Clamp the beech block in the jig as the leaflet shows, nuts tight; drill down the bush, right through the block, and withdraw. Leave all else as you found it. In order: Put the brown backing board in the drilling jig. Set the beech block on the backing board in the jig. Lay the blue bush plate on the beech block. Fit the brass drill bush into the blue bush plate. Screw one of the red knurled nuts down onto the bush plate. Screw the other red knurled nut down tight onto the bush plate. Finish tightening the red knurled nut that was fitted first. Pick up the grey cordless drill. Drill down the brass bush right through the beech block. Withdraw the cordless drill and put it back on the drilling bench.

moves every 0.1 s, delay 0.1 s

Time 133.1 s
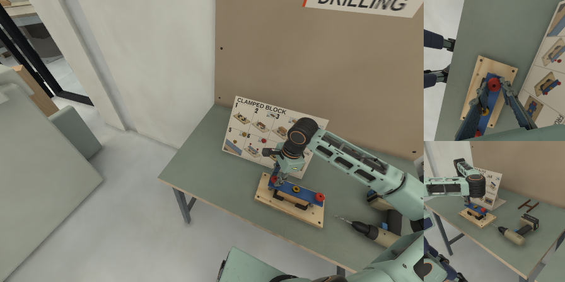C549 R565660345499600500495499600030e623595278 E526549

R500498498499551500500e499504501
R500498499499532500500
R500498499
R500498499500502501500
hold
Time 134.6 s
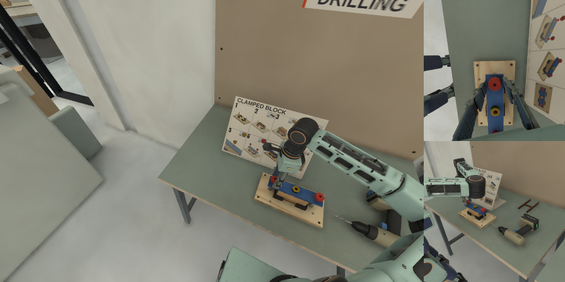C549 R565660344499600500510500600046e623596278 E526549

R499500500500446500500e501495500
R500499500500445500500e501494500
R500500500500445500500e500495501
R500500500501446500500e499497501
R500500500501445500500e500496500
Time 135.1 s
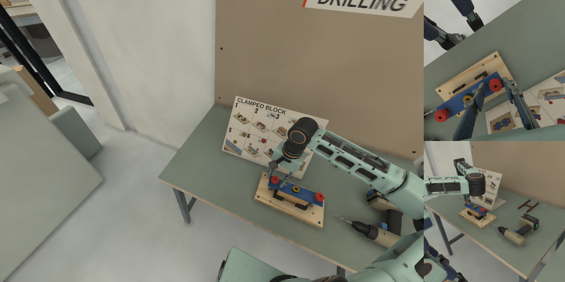C549 R565660344499600500419499558046e623593278 E526549

R500500500500445500500e500495501
R500500500500445500500e500498500
R500500500500445500500
R500500500500445500500e500495501
R500500500500446500500e501499499
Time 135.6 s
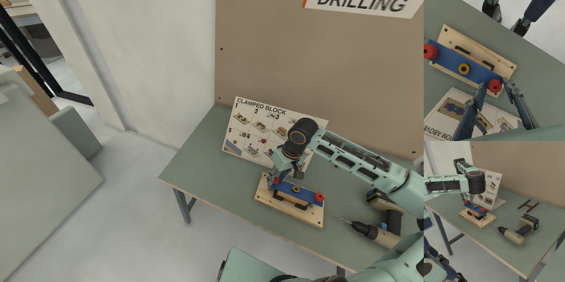C549 R565660344499600500409499458046e623591278 E526549

R500500500501446500500e499499501
R500500500501445500500e500497500
R500500500500446500500e501497499
R500500500500445500500e501497499
R500500500501445500500e500496500
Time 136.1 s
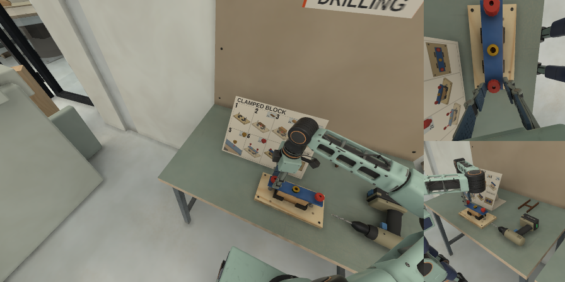C549 R565660344499600500490499401046e623590278 E526549

R500500500501445499500e501497499
R500500500500445499500e500498501
R500500500500445500500e500499500
R500500500500445500500e500499500
R500500500500446500500
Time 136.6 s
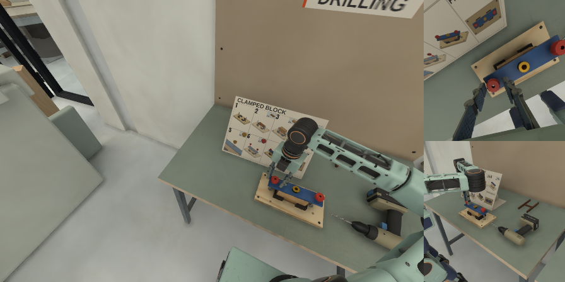C549 R565660344499600500581501442046e623589278 E526549

R500500500500446500500e501497499
R500500500501445500500e501499498
R500501500501445500500e501500498
R500500500500449500475e500500500
R500500500500468500500
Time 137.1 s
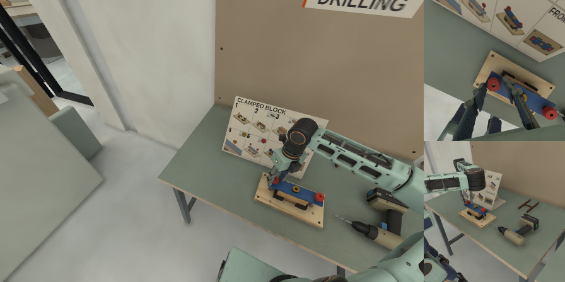C549 R565660344499600500592501540046e623587278 E526549

R500500500500489500500
hold
R500500500500504500500
R500500500500523500500e500502500
R500500500500544500500
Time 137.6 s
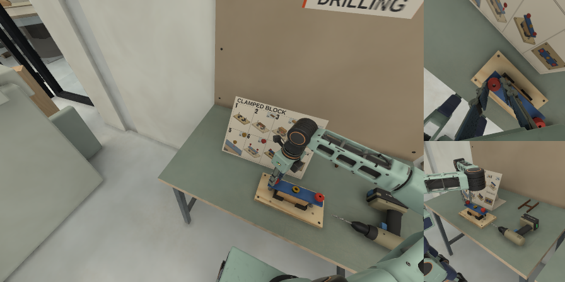C549 R564660344499600500586501551031e623587278 E526549

R501500500500553500500e499501501
R501500500499555500500e500505500
R502500500499555500500
R502500500500555500500e501501498
R503500500500554500500e500504499
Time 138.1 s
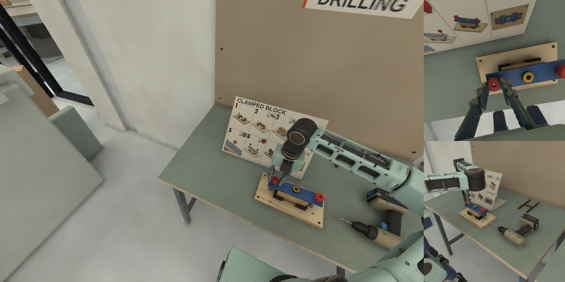C549 R564660344499600500589501454031e623588278 E526549

R503500500500554500500e501503498
R503500500499556500500e500501500
R504500499499556500500e500503499
R504499499499555499500e500501500
R504499498499554499500e499501501
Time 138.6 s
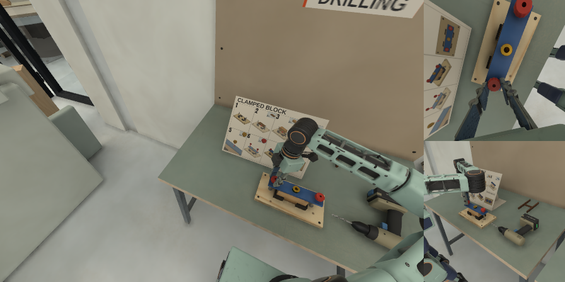C549 R564660344498600500505500400031e623590278 E526549

R504499498499555499500e499502501
R504499497499555499500e499502501
R504499497498555500500e499502501
R504499497498555500500e500502500
R503499496498555500500e499502501
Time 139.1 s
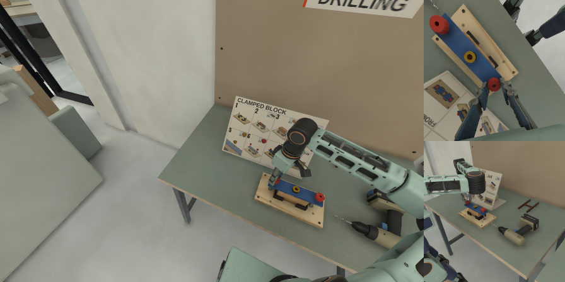C549 R564660345498600501416499445031e623591278 E526549

R503499496498555499500e500503500
R502499496499555500500e500503499
R502499496499555500500e500503499
R502499496498554500500e500502500
R501499496498555500500e500503500
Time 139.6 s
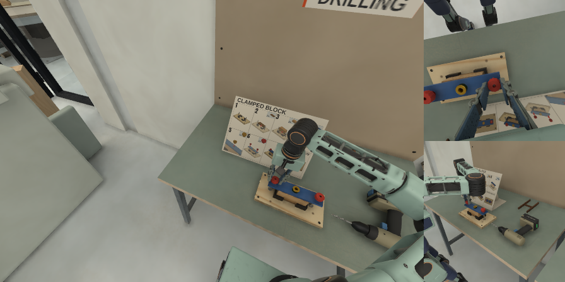C549 R564660345499600501411498546031e623593278 E526549

R501498497499554500500e499504501
R501498497499554500500
R501498497499555501500e499504500
R501498497499555501500e499508499
R500498498499555500500
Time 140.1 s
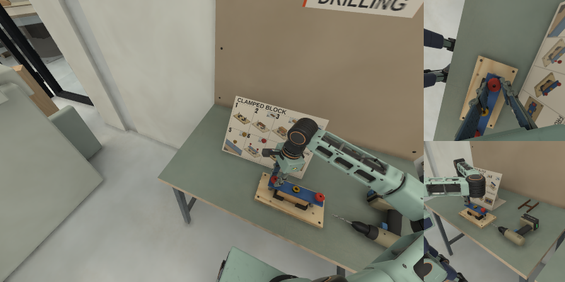C549 R565660344499600501495499600031e623595278 E526549

R500498498499550500500e499504501
R500498498499531500500
R501498499499511500500
hold
hold
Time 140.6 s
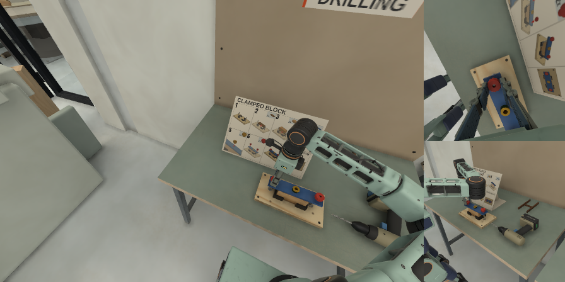C549 R565660344499600500552500585031e623597278 E526549

R501498499500500500515
hold
hold
hold
R499500500499487500500
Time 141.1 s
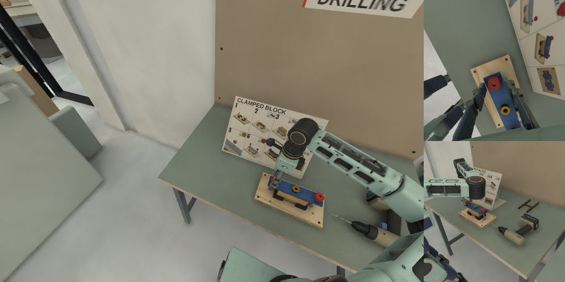C549 R565660344499600500552500585046e623597278 E526549

R499500500500465500500e500497501
R500500500500450500500e500496501
R500500500500446500500e500495501
R500500500500446500500e500495501
R500501500500446500500e502496498
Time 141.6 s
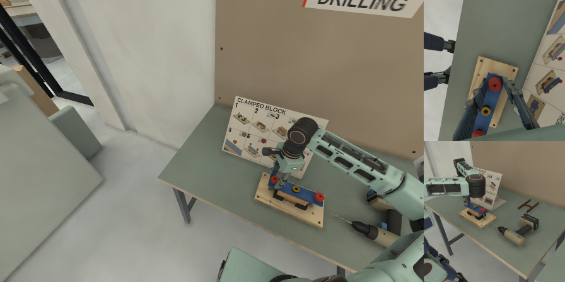C549 R565660344499600500479500598046e623595278 E526549

R500500500500446500500e502496498
R500500500500446500500e500495501
R500500500500446500500e500495501
R500500500501446500500e500496500
R500500500501446500500e501497498
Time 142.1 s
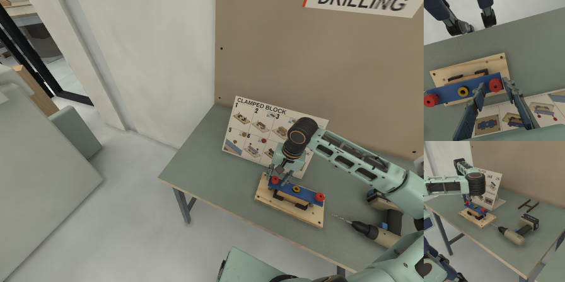C549 R565660344499600500405499532046e623592278 E526549

R500500500500445500500e501496499
R500500500500446500500e499496502
R500500500500446500500e499497502
R500500500500447500500e501497499
R500500500501447500500e500496500
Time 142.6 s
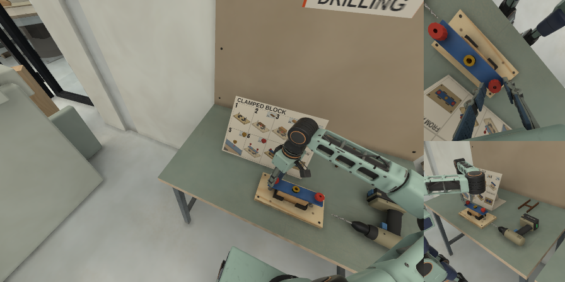C549 R565660344499600500424499434046e623591278 E526549

R500500500501445500500e500497500
R500500500500445499500e500498501
R500500500500446499500
R500500500500446500500e501497499
R500500500500459500475
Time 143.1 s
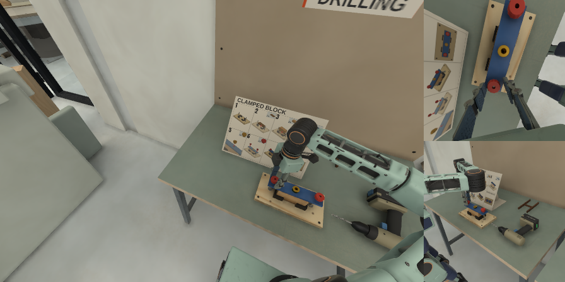C549 R565660344499600500519500402046e623588278 E526549

R500500500500481500500
R500500500
hold
hold
hold
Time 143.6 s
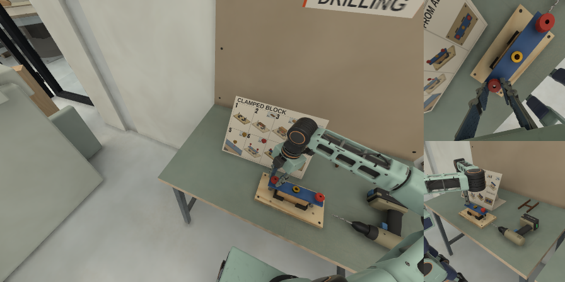C549 R564660345499600500545501411032e623588278 E526549

R501500498500513500500e500503499
R501500498500534500500e500504499
R501500498499549500500e500502500
R501500498499554500500e500502500
R501500498499554500500e501504498
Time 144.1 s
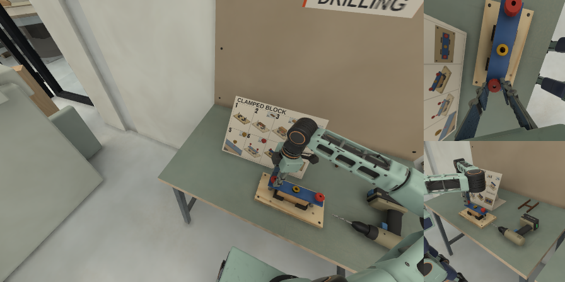C549 R564660345499600500493500400032e623589278 E526549

R501500498499555500500e501504498
R501500498499554500500e500502500
R501500498499555500500e500503500
R502499498499554501500e500503499
R502499498499555501500e500503499
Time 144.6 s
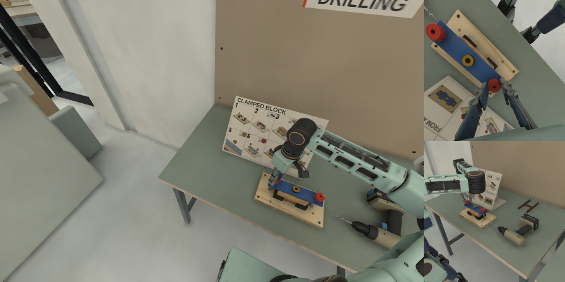C549 R564660344499600501411500454032e623591278 E526549

R502499498499554501500e499505500
R502499499499554501500e500504499
R502499499499555500500e500503500
R502499498499555500500e500505499
R502499498500543500500
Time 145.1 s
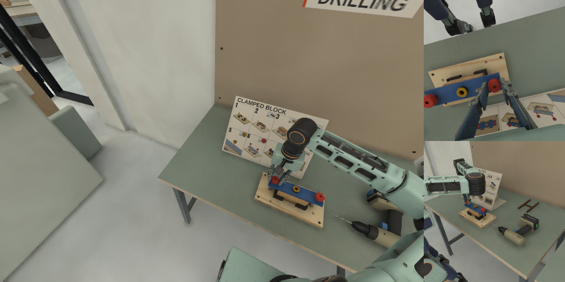C549 R564660344499600500414499550032e623592278 E526549

R502499498500522500500
hold
hold
R503499499499518500500e499502501
R503499499499532500500
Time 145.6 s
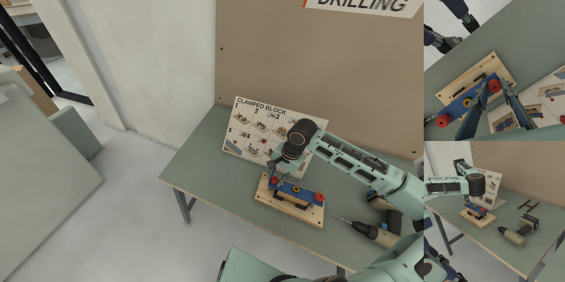C549 R564661344498600500433499574032e623594278 E526549

R504498500500524499500e499502501
R504498499500510499500e501502498
hold
hold
R503498499499517499500
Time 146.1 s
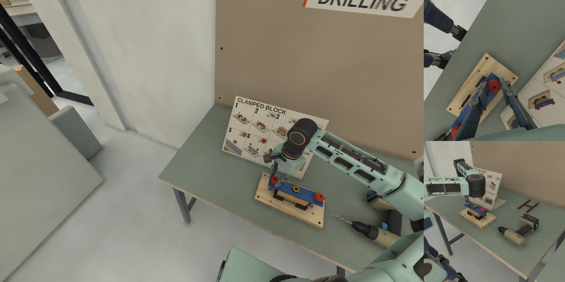C549 R564660344498600500456499590030e623595278 E526549

R503498499499531499500e501501499
R504498499500524499500
hold
R504499498500504499500
hold
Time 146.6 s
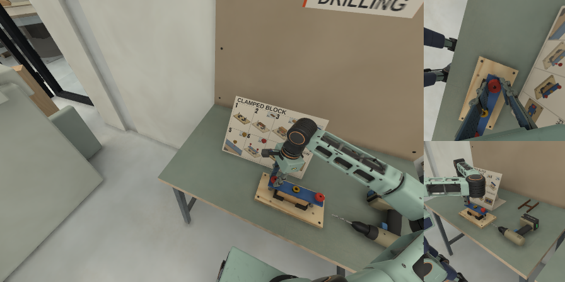C549 R564660344498600500482500598030e623595278 E526549

R504499498500506499500
R504499498500519499500
R503498498499531499500e500502500
R502498498499524500500
R501498498
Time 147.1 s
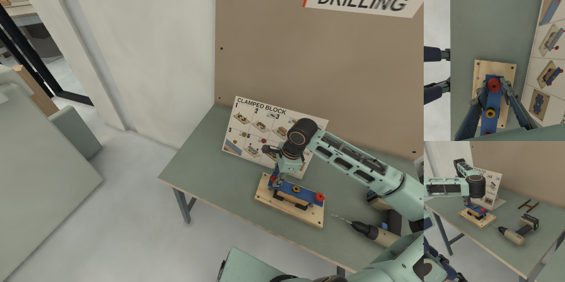C549 R564660344499600500510500599032e623596278 E526549

hold
hold
R501498498500518499500e500501500
R501498498500532499500
R501498498499524500500
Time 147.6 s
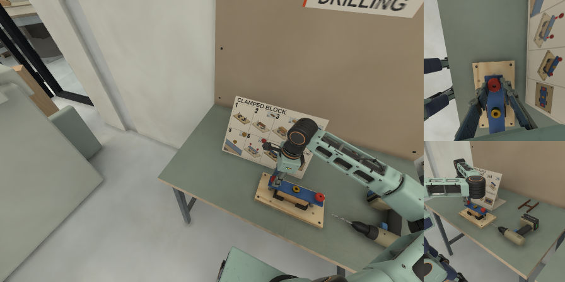C549 R564660344499600500530500595032e623596278 E526549

hold
hold
R500498499500501500515
hold
hold
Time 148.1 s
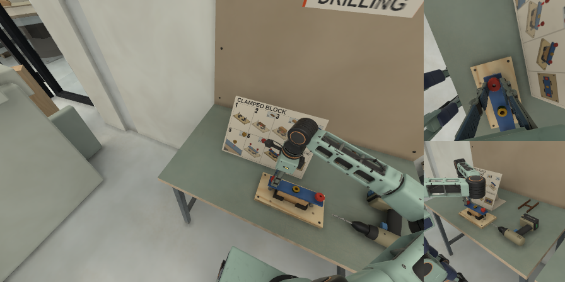C549 R565660344499600500543501590033e623596278 E526549

hold
R500501500500496500500
R500501500500478500500e499501501
R500500500500458500500e500500500
R500500500500449500500
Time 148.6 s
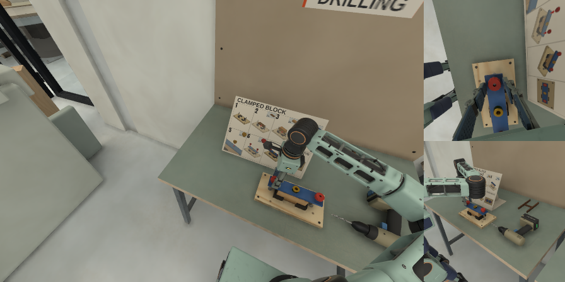C549 R565660344499600500521500598046e623596278 E526549

R500500500500448500500e501494500
R500500500500448500500e500496501
R500500500501448500500e500496500
R500499500501448500500e500496500
R500499500500447500500e500496501
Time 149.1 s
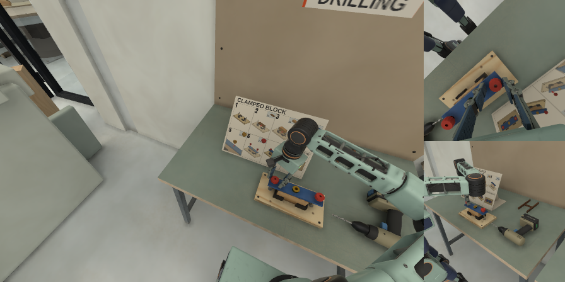C549 R565660344499600500430499571046e623594278 E526549

R500500500500448500500e499496502
R500500500500448500500e501497499
R500500500500448500500
R500501500500448500500e501497499
R500500500501448500500e501499498
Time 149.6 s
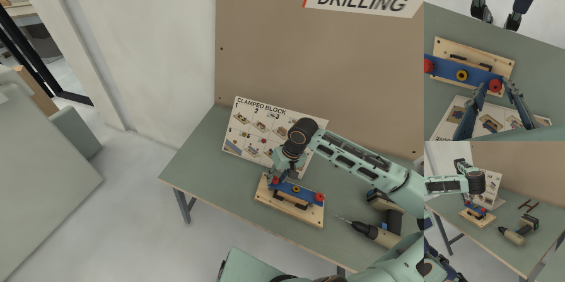C549 R565660344499600499402499479046e623591278 E526549

R501500500501448500500e501498498
R500500500500448499500e501497500
R500500500500451499475
R500500500500470500500e500499500
R500499500500490500500
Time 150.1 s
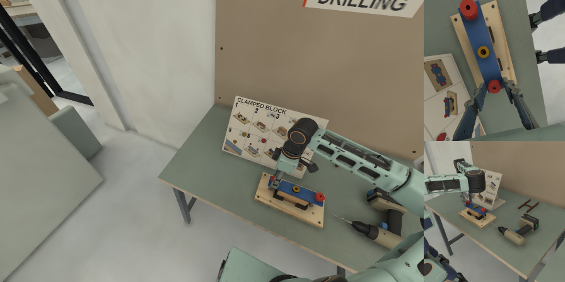C549 R565660344499600500459500409042e623589278 E526549

hold
hold
hold
R500500499500503500500
R500500499500517500500
R499500499500529500500e500501500
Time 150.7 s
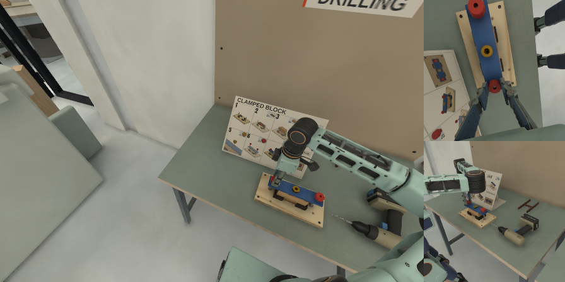C549 R565660344499600500461500408031e623589278 E526549

R500500500500521500500
R500500500499509501500
hold
hold
R500499500500518500500e501502498
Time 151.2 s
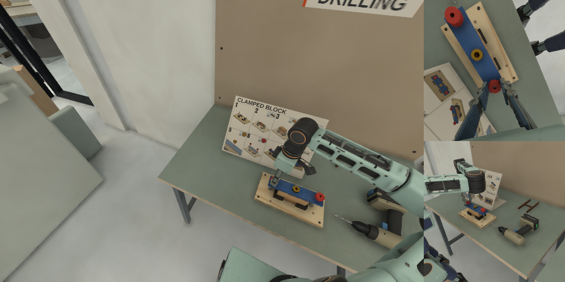C549 R565660344499600500437499422031e623589278 E526549

R500499500500532500500
R500499500500523500500
R500499501500509500500
hold
hold
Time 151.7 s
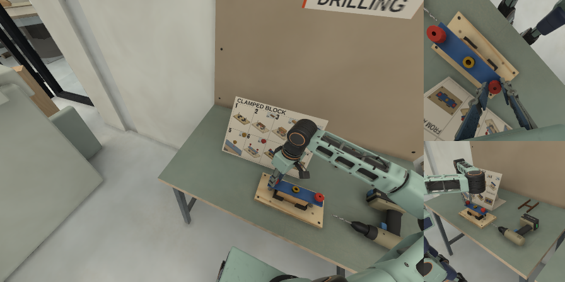C549 R565661344499600500417499445032e623590278 E526549

R500498502501500501517
hold
R500499501500500500500
R500500500
hold
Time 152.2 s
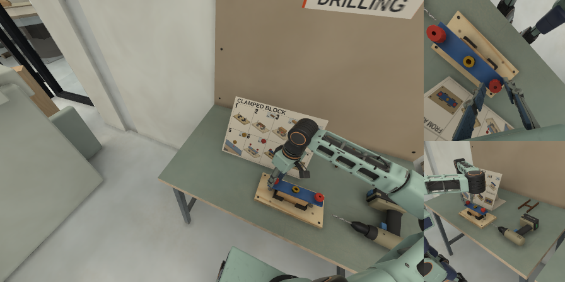C549 R565661344499600500416499445049e623590278 E526549

hold
hold
R501487499500495500500e500497500
R504475498500489500500e503491495
R516474492501481500500
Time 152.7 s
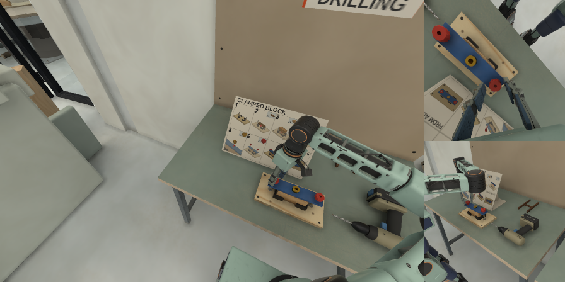C549 R565656344499600500420499441049e623589278 E526549

R530480486500474500500e511491471
R540489481500469500500e512498462
R543498480500467500503e511500459
R544500479500465499500e508502459
R543501479500465499500e506505460
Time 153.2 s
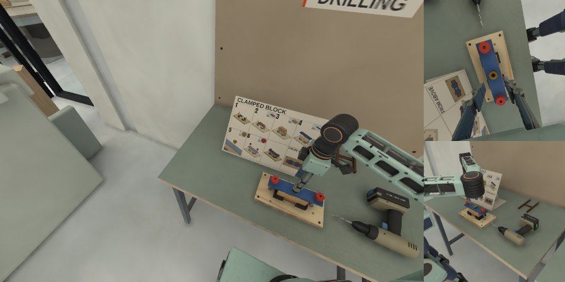C549 R584649335498600501462500408052e629585261 E526549

R541504480500469499500e504505462
R539508482500473499500e502504467
R527514488500479499500e500508479
R515520494500486499500
R506521498500493499500
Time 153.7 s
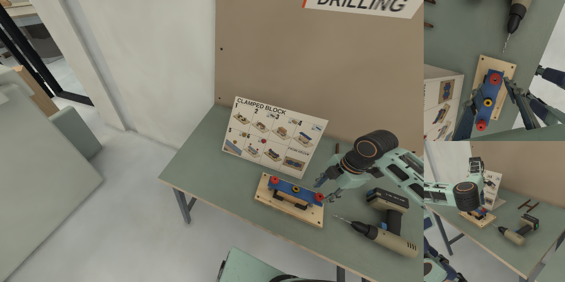C549 R603655327498600501511502401052e630590243 E526549

R502517499
R500510500
R500506500
hold
R500500500500500500469
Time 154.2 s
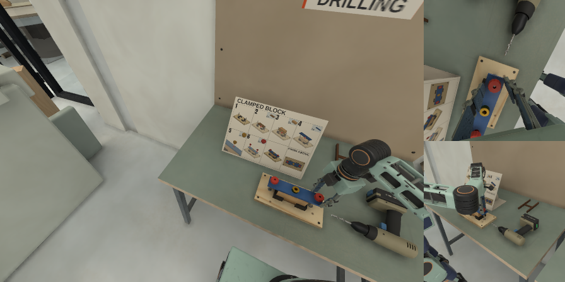C549 R604662326499600501515501401052e630593241 E526549

hold
hold
hold
hold
hold
